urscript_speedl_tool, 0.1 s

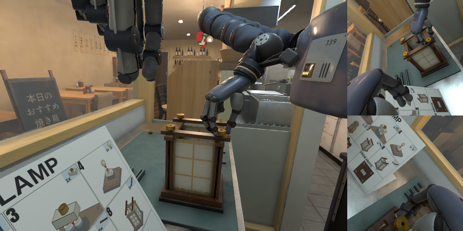R 122 141 430, 0 100 -1, -98 0 -18, 17, tips 15 30 124, 24 63 126, 6 63 125, -10 43 55, -22 42 51. L -31 -4 152, 0 100 0, -5 0 -100, 20, tips 15 -29 124, 24 -65 125, 6 -64 125, -10 -40 66, -21 -39 60. Base. Camera 380, 1 24 97, 100 -2 0

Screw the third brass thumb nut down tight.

speedl(in_tool([0.009, 0.004, -0.003, 0.00, 0.00, 2.09]), a=5) # right
rq_move(248) # right
set_thumb([0.000, 0.000, 0.000]) # right
set_index([0.000, 0.000, 0.000]) # right
set_middle([0.000, 0.000, 0.000]) # right
set_ring([0.000, 0.000, 0.000]) # right
set_little([0.000, 0.000, 0.000]) # right
speedl(in_tool([0.000, 0.000, 0.000, 0.00, 0.00, 0.00]), a=5) # left
rq_move(201) # left
set_thumb([0.000, 0.000, 0.000]) # left
set_index([0.000, 0.000, 0.000]) # left
set_middle([0.000, 0.000, 0.000]) # left
set_ring([0.000, 0.000, 0.000]) # left
set_little([0.000, 0.000, 0.000]) # left
set_base([0.000, 0.000, 0.00])
